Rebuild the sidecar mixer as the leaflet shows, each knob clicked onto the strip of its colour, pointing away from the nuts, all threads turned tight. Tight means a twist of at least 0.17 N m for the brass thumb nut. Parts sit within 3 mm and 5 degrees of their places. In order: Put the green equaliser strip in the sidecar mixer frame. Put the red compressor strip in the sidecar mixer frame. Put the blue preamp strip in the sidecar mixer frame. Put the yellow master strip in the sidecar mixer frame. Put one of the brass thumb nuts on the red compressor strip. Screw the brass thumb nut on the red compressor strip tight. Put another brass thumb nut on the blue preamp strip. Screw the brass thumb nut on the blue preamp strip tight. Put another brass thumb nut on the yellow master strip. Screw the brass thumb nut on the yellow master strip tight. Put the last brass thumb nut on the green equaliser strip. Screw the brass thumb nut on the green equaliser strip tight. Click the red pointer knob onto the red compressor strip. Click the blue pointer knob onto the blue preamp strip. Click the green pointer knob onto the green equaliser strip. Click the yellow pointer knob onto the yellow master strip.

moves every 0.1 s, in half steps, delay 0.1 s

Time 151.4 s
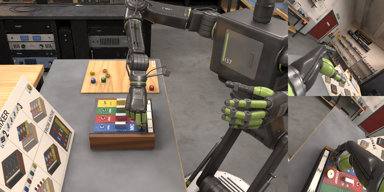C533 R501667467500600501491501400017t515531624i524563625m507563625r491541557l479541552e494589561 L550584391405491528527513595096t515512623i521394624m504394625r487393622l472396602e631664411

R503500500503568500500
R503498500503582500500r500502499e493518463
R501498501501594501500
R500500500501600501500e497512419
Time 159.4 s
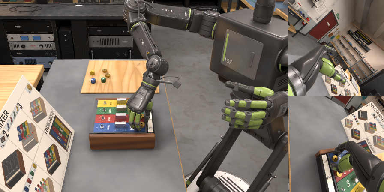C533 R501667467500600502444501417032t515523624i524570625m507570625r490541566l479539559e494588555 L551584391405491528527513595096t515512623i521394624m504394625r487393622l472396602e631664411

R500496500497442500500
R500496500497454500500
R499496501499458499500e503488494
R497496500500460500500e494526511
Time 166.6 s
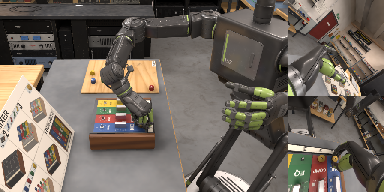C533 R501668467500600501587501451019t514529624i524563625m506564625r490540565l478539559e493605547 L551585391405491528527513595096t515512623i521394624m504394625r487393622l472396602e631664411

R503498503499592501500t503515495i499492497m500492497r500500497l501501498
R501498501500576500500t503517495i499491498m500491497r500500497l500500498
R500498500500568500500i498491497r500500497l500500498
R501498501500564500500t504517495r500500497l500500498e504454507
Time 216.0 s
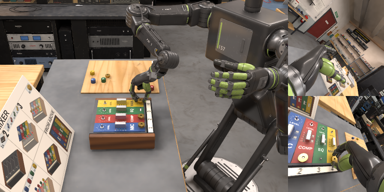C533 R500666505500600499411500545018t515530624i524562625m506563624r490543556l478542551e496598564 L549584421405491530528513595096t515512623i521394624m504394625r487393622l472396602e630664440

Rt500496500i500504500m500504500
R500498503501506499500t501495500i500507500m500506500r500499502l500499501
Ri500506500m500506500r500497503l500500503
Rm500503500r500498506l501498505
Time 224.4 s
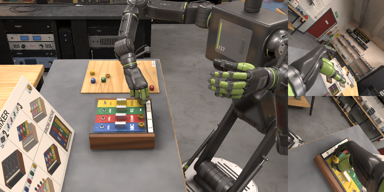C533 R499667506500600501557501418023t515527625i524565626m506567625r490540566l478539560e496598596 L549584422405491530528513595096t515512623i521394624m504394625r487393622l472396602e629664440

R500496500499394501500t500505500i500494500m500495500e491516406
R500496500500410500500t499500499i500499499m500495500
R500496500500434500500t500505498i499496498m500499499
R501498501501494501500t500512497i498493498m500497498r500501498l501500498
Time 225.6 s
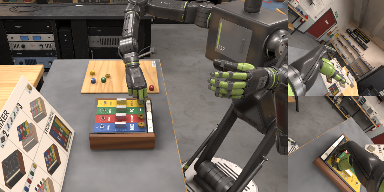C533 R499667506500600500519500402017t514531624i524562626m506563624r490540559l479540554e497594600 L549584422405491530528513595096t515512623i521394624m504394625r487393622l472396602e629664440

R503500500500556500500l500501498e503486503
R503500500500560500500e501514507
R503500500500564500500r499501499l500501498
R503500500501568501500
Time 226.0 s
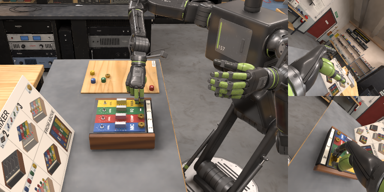C533 R499666506500600500475500403017t514531624i524562626m506563625r490541557l478541552e497595602 L549584421405491530528513595096t515512623i521394624m504394625r487393622l472396602e630664440

R503500500503576500500t505515496r500501499
R501500499503588500500
R501502499501596501500r500502499
R500502500501602501500e486514410
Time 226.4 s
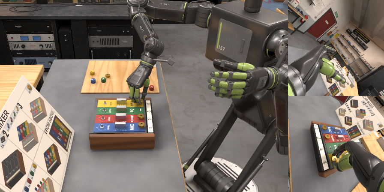C533 R499666506501600500422500437017t515530624i524562626m506562625r490542556l478542551e495599593 L549584422405491530528513595096t515512623i521394624m504394625r487393622l472396602e629664440

R500500500501602501500
R500500500504602502500
R500502500503604500500e504512397
R501502501503604500500e511478399 Le499502499
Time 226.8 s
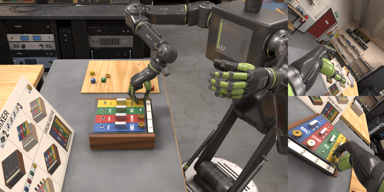C533 R500667505500600499400500499017t515530624i524561626m506562624r490543556l478542551e494602578 L549584421405491530528513595096t515512623i521394624m504394625r487393622l472396602e629664440

R501500501506588500500t503508498i499496499m500498499e516456413
R501500501504564499500t501500500i500501500m500499500e516458437
R500500503503540500500t500498500i500502500m500502500e512470462
R500500503501518499500t500496500i500504500m500504500
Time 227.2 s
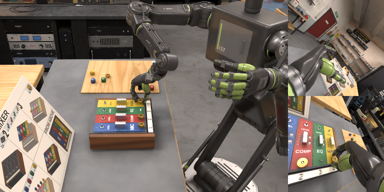C533 R500667505500600499415500553019t514529624i524562626m506563625r490543556l478542551e497595561 L549584421405491530528513595096t515512623i521394624m504394625r487393622l472396602e629664439

Rt501494500i500509500m500508500r500499502l500499501
Ri500507500m500507501r500496504l501497503
Rt500497500m500503501r500499505l501498505
Rr500499503
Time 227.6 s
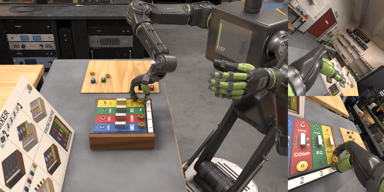C533 R500667505500600500418500557032t515523625i524570626m506571625r490541558l478539553e497593558 L549584421405491530528513595096t515512623i521394624m504394625r487393622l472396602e629664440

R503498503500488500500r500501505l500500502
R501498501500470500500t500501500l500501503
R500498503500440500500
R500498503499410501500r500500502l500500503e490476560
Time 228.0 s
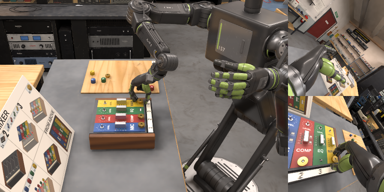C533 R500667505500600500410500543032t515523624i524571626m506570626r490541564l478540557e497593560 L549584421405491530528513595096t515512623i521394624m504394625r487393622l472396602e629664440

R501498504497394500500
R501498504499390499500r500499501e494478597
R503498503499390499500r500499501
R503496500499390499500e505490604
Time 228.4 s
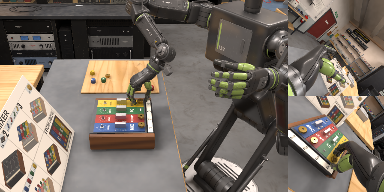C533 R500667505500600501410501456032t515524624i524571626m506570626r490541566l478539559e495588582 L549584421405491530528513595096t515512623i521394624m504394625r487393622l472396602e629664440

R501496501497396500500
R501498501497404500500e512480562
R501498501499416499500
R500496500496438498500
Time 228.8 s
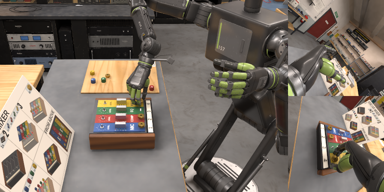C533 R500667506500600502463501407032t515524624i524571626m506570626r490540566l478539559e498583595 L549584422405491530528513595096t515512623i521394624m504394625r487393622l472396602e629664440

R500496500496456498500e509464492
R500496500499464499500
R499496501500466500500e504476483
R499498501499464501500e495518507
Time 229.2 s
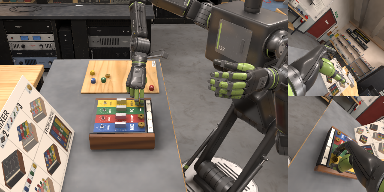C533 R500667505500600500489500401032t515524624i524571626m506570626r490540566l478539559e499577593 L549584421405491530528513595096t515512623i521394624m504394625r487393622l472396602e629664440

R500498500499460501500t500505500i500494500m500495500e489556526
R501498501500452500500e486586529
R503498503500444500500t500505500i500494500m500494500e488592519
R503498503499440499500t500500499i500494500m500494500e491582505
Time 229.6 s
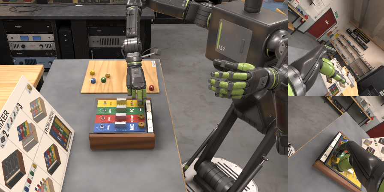C533 R499667505500600500522500402024t515527625i524565626m506566626r490540566l478539559e497587597 L549584421405491530528513595096t515512623i521394624m504394625r487393622l472396602e629664440

R501496501499430501500t500499500i500494500m500494500e490576482
R499498501499410501500i500494500m500499500
R500498503500406500500t500504500i499497499m500498499
R503498503500422500500t501512497i498493497m500494497r500500498l501500498
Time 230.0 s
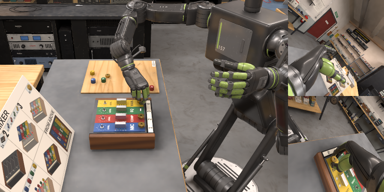C533 R499667505500600500572500431021t515526625i525562627m506562626r490540566l478539559e495603593 L549584421405491530528513595096t515512623i521394624m504394625r487393622l472396602e629664440

R501498504500468500500t502519495i498490496m500491496r500500497
R501498504500536500500t502520494i498489496m500491496l501501497e502488526
R501498504501580501500t501520494i498487496m500490496r500500497
R501498504501592501500i498488496r500500497l501500498
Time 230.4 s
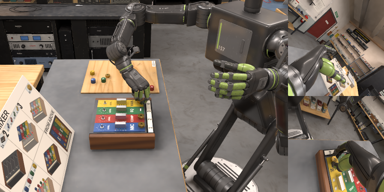C533 R499667505500600500574500433017t514529624i524561626m506561625r490540563l479540557e495604589 L549584421405491530528513595096t515512623i521394624m504394625r487393622l472396602e629664440

R501498501500588500500t503519494r500500497l500500498
R501500501500576500500t505519494m499489495r500500497l500500498e509464537
R501500501500566500500
R503500503500562500500t506519494r500501497l500501498
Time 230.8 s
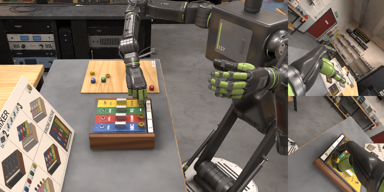C533 R499667505500600501523501403016t513529624i524560626m507561625r490540560l479540554e497598600 L549584421405491530528513595096t515512623i521394624m504394625r487393622l472396602e629664440

R503500503500560500500e503488506
R504500502500560500500
R504500502501560501500r499501498l500501498
R504500502501564501500
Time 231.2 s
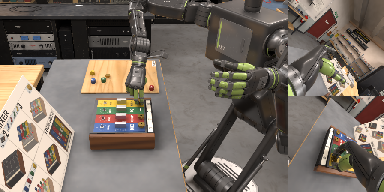C533 R499667505501600500477501403016t514529624i524560626m506561625r490541557l479541552e497594602 L549584421405491530528513595096t515512623i521394624m504394625r487393622l472396602e630664440

R504500502501574501500
R504500502501584501500t505520494m499490496r500502499
R504500502501594501500e485514433
R503500500501598501500
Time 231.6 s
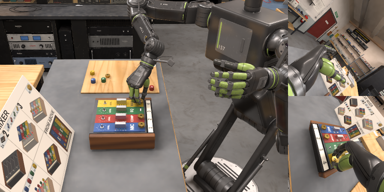C533 R499667505501600500421501439016t514529624i524561626m506560625r490543555l478542551e495599592 L549584422405491530528514595096t515512623i521394624m504394625r487393622l472396602e630664440

R503500500501600501500
R503500500501602501500e497516401
R503500500501602501500e504512402
R503500500503602500500t504516495i498492497m500493497e511488401 Le501500501
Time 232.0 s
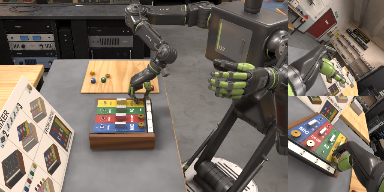C533 R499667505500600499400500501016t515529624i524560625m506560625r490543555l478542551e494602577 L549584421405491530528513595096t515512623i521394624m504394625r487393622l472396602e629664440

R503500500503602500500t501505499i499498499m500498499e518464406
R503500500503594500500t500499500i500501500m500501500e516476429
Rt501497500i500504500m500503500
R503500503501500499500t501495500i500505500m500504500
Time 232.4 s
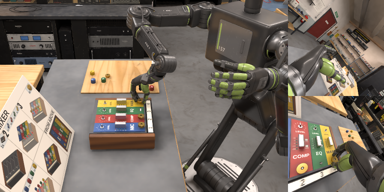C533 R500667505500600500424500564019t514528624i524561625m506563625r490543555l478542551e497598559 L549584421405491530528513595096t515512623i521394624m504394625r487393622l472396602e629664439

R501498504500456500500t501492500i500511500m500508500r500498504l500498504
R501498504500426500500t500496500i500508500m500508500l500499503
R503498503500412500500t500499500i500504500m500505500r500498507l501498506e490474555
R501498501499410499500m500501500r500500504l501499503
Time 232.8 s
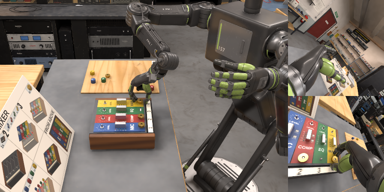C533 R500667505500600500403500522035t515522624i524571625m506572625r490541560l478540554e496595566 L549584421405491530528513595096t515512623i521394624m504394625r487393622l472396602e629664439

R501498501499412499500r500500502l500500502e492478577
R500498503499412499500r500500502l500500502
R501496501497412500500e501488582
R501498501497414500500r500500502
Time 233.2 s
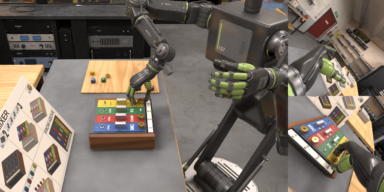C533 R499667505500600501410500457034t515522624i524571625m506571625r490541564l478539558e495591583 L549584421405491530528513595096t515512623i521394624m504394625r487393622l472396602e629664440

R501498501497432500500r500500502l500500502
R500498503497456500500
R501496501499478499500r500499501
Rr500499501l501500500
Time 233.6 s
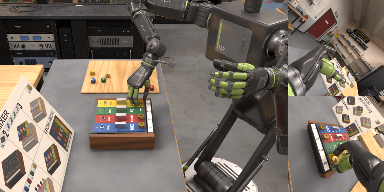C533 R499667505500600500431500427034t515522624i524571625m506571625r490541565l478539560e496591592 L549584421405491530528513595096t515512623i521394624m504394625r487393622l472396602e630664440

R500498500500500500500
hold
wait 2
R503498503
R504498504t500505500i500495500m500495500
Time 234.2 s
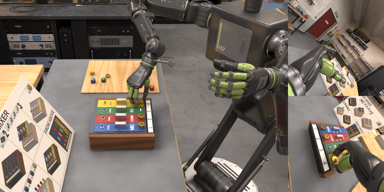C533 R499667505500600500432500427034t515522624i524571625m506571625r490540566l479539559e496591593 L549584421405491530528513595096t515512623i521394624m504394625r487393622l472396602e629664440

hold
Rt500505500i500495500m500495500
Rt500505500i500495500m500495500
Rt500504500i500495500m500495500
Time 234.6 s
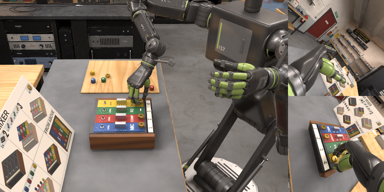C533 R500667506500600500432500427024t515527624i524566625m506566625r490540566l479539559e496591593 L549584421405491530528513595096t515512623i521394624m504394625r487393622l472396602e629664440

Rt500504500i500495500m500495500
Rt501505498i499497499m500497498
Rt502516494i498493497m500493496r500500498l500500498
Rt503526490i498489495m500488494r500500497
Rt503527489i498487495m500487494r500500497l501500497
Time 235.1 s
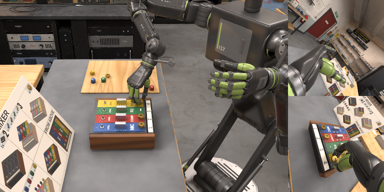C533 R500667506500600500432500427017t515530624i524562625m506563625r490540565l479539558e496591593 L549584421405491530528513595096t515512623i521394624m504394625r487393622l472396602e629664440

R501498501500506500500t503526490r500500497
R501498501500530500500r500500497l501500498e497496470
R501498501500554500500r500500497l500500498
R500498500501566501500r500500497l500500498
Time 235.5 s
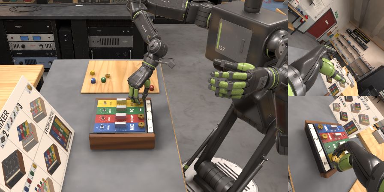C533 R500667506500600500418500443016t514531624i524562625m507563625r490540561l479540555e495591588 L549584421405491530528513595096t515512623i521394624m504394625r487393622l472396602e629664440

R500498500501570501500
R500498503501570501500r500501497l500501498e498506432
R500498503501568501500
R498498504501568501500t505523492i498490497l500501498
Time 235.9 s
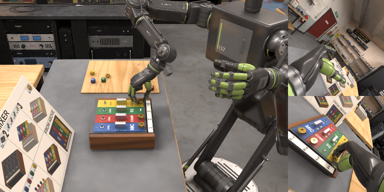C533 R500667505500600500401500485016t513531623i524561625m507564625r491540558l479540553e495592577 L549584421405491530528513595096t515512623i521394624m504394625r487393622l472396602e629664440

R498498504500564500500t508525491r499501499e506512446
R498498504500540500500t509526490i497490496m498486494l500501499
R500498503500514500500r500501499l500501499
Rt510526490r500501499
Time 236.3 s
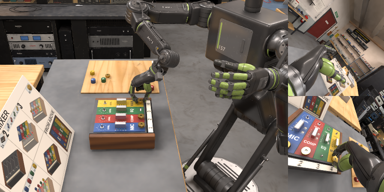C533 R500667505500600500402500522015t511531623i524561624m506563625r490541557l478541551e495595566 L549584421405491530528513595096t515512623i521394624m504394625r487393622l472396602e630664440

hold
Rt508520493i498492497m500490496
R501498504500492500500t502507498i499497499m500497499
R501498504500480500500t500499500i500501500m500501500
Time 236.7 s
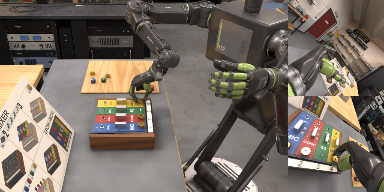C533 R500667505500600500402500521016t512531623i524561624m505563625r490542556l478542551e495595566 L549584421405491530528513595096t515512623i521394624m504394625r487393622l472396602e630664440

R500498506500452500500t500497500i500503500m500503500
R500498506499424499500t500495500i500505500m500505500e497482565
R501498504499412499500t501493500i500508500m501507500r500499504l500498504
R501496501499408499500t502494500m501505500l500499503
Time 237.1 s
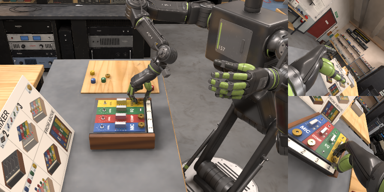C533 R500667505500600500402500480025t512527624i524566625m505567625r490542556l478542551e495593575 L549584421405491530528513595096t515512623i521394624m504394625r487393622l472396602e630664440

R503496500499408499500t503497501i500503501r500499507l501498506e505490587
R504496502497408500500i500501501
R504498502497408500500r500500504l501499504e512484567
R504498502497412500500t501501500r500500502l500500502
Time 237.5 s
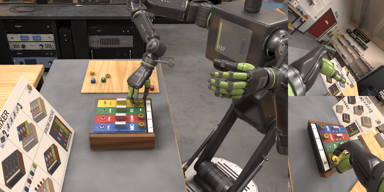C533 R500667506500600501436501423034t514522624i524571626m506571625r490540563l479539557e496590592 L549584421405491530528513595096t515512623i521394624m504394625r487393622l472396602e629664440

R501494499497430500500r500500502l500500502
R500494500497452500500e505496514
R501496499497476500500
hold
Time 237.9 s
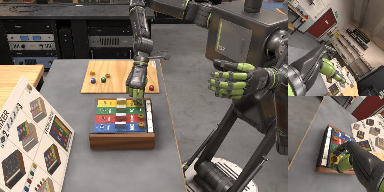C533 R499667506500600501477501403033t515523624i524571626m506571625r490540566l479539560e497587598 L549584421405491530528513595096t515512623i521394624m504394625r487393622l472396602e629664440

R501496501
hold
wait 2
Rt500505500i500494500m500496500
hold
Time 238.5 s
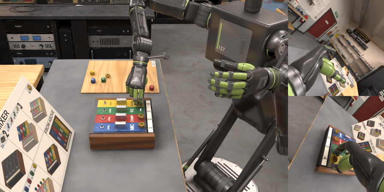C533 R499667506500600500477500403033t515523624i524571626m506571625r490540566l479539560e498587599 L549584421405491530528513595096t515512623i521394624m504394625r487393622l472396602e629664440

Rt500505500i500494500m500496500
Rt500504500i500494500m500496500
Rt500504500i500494500m500496500
Rt500499500i500494500m500496501
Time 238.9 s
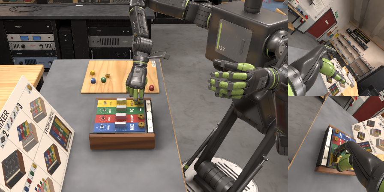C533 R499667506500600500477500403022t515528624i524564626m506566625r490540566l479539560e498587599 L549584421405491530528513595096t515512623i521394624m504394625r487393622l472396602e629664440

Ri500499499m500496500
R501498501t501511497i499493498m500496498r500500499l500500499
Rt502523493i498489496m500493496r500500497l500500497
Rt502526491i497487495m500490495l501500497
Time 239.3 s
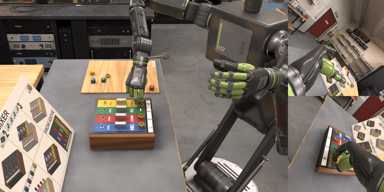C533 R499667505500600500477500403019t515528624i524561626m506563625r490540566l479539560e498587599 L549584421405491530528513595096t515512623i521394624m504394625r487393622l472396602e629664440

R501498501500504500500t502520494i497489496m500492497r500500497
R501498501500528500500r500500497l501501497
R500498503501554501500i498489496
R500498503501566501500m499491496r500500497l500500498
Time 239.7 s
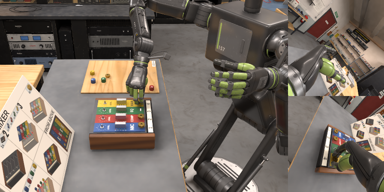C533 R500667505501600500469500405016t515530624i524560625m507563625r490540562l479539556e497589599 L549584421405491530528513595096t515512623i521394624m504394625r487393622l472396602e629664440

R497498503501570501500t503520493i498488496m499489495r500500497l500500498
R496498504501572501500t505523492m499486494l500500498
R496498504501570501500t507525490i497488495m499485493r500501498l500501498e490504444
R494498505501570501500t509526490m499484493
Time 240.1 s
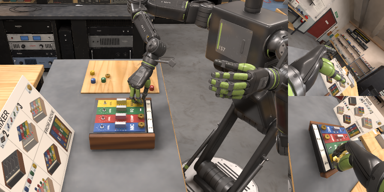C533 R500667505501600500422500437015t510532624i525558625m507565625r490540558l479540553e495593589 L550584421405491530528513595096t515512623i521394624m504394625r487393622l472396602e629664440

R495498507501566501500r499501499l500501499
R497498506501542501500t512527490m499486494r499501499l500501499
hold
hold
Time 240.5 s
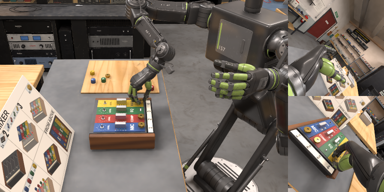C533 R500667504500600499405500469014t513531624i524556624m506564625r490541557l478541552e494595581 L549585421405491530528513595096t515512623i521394624m504394625r487393622l472396602e629664440

Ri498491496m499485493r500501499
Rt506520493i498493497m500488495
Rt502507498i499498499m500496498
Rt500499500i500501500m500501500r500499500
Rt500497500i500503500m500503500
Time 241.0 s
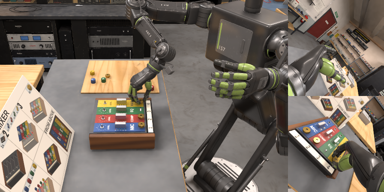C533 R500667504500600499405500469015t513531624i524557624m506565625r490542556l478542551e494595581 L549584421405491530528513595096t515512623i521394624m504394625r487393622l472396602e629664440

Rt500496500i500504500m500505500
Rt501492500i500512500m500508500r500498503l500499504
Rt502493500i499513500m500504500r500499506l500499503
Rt502496500i499510500r500500505l501498506
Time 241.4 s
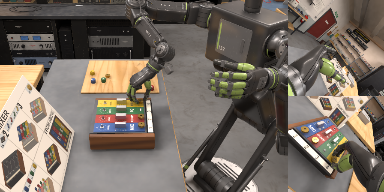C533 R499667505500600500405500470027t513525624i525563625m506570625r490541557l478541552e494595581 L549584421405491530528513595096t515512623i521394624m504394625r487393622l472396602e629664440

Rt501500500i499502500r500500503l501499504
Rr500500502l500500503
R501496501r500500502l500500502
R503494503r500500502
